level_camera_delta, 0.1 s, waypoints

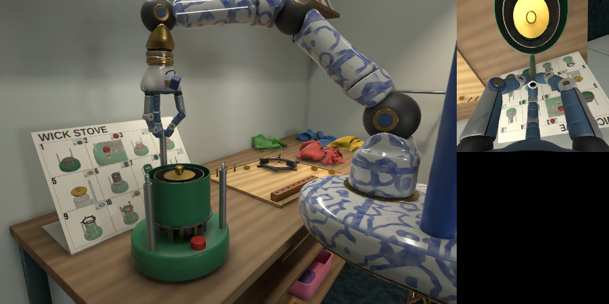R -155 122 659, -2 100 0, -100 -2 -2, 10, tips 0 -12 146, 11 6 146, -12 7 146. Base. Camera 394, 0 25 97, 100 -1 0

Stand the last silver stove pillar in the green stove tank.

R499559500500500500490t500510495i489492493m511492493 B500500500
